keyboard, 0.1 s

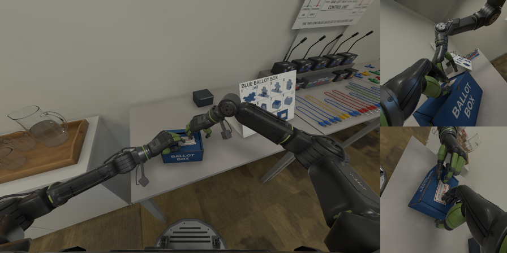R 42 459 378, 6 98 19, -100 6 3, 58, tips 15 10 124, 21 83 126, 4 83 125, -12 84 122, -27 86 109. L -40 451 328, 65 62 44, -53 79 -33, 9, tips 15 -29 125, 15 -64 125, 6 -44 74, -10 -40 66, -22 -39 60. Base. Head 0 46. Camera 570, 0 72 69, 100 0 0

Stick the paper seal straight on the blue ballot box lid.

R> x1 L> w1 x1
